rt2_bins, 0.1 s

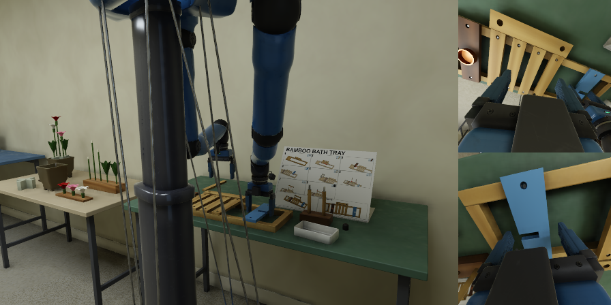R 400 155 838, -1 0 -100, -33 94 0, 94. L 379 381 955, 0 0 -100, 48 -88 0, 94. Base. Camera -507 -740 1306, 63 76 -17, 77 -64 -2

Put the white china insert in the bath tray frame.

0 128 126 136 128 128 124 1 129 119 127 128 128 119 0 128 128 128
